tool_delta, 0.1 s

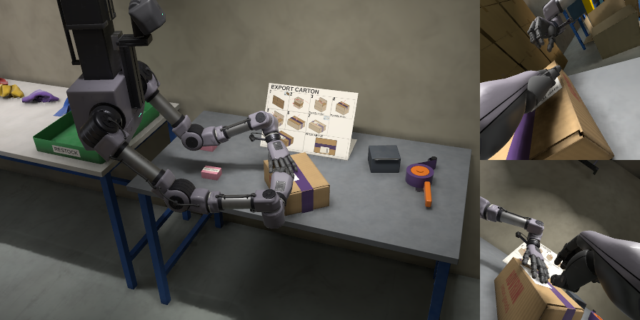R 80 1099 1571, 21 53 82, 13 -85 51, 20, tips 15 30 125, 22 64 125, 5 64 125, -11 40 66, -27 38 59. L 77 1195 1755, 7 98 -21, -26 22 94, 31, tips 56 -104 75, 30 -143 97, 5 -155 100, -20 -144 98, -44 -122 85. Base. Camera 2043, -4 54 84, 100 7 0

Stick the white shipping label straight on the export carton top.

R501501495500500500501t500500500i500499500m500499500r500500500l500500500 L502503499495501499484t500500500i499503504m500509509r500503503l500500500
